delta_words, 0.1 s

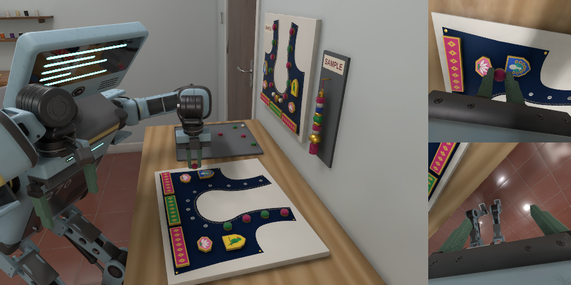R -294 372 501, 0 100 0, -36 0 -93, 110. L -74 512 904, 0 100 1, 99 0 15, 22. Base. Camera 590, -1 43 90, 100 1 0

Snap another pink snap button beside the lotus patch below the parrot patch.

R right 0 tipaway 0 L right 9 near 50 tipaway 0 close 22 B500500500
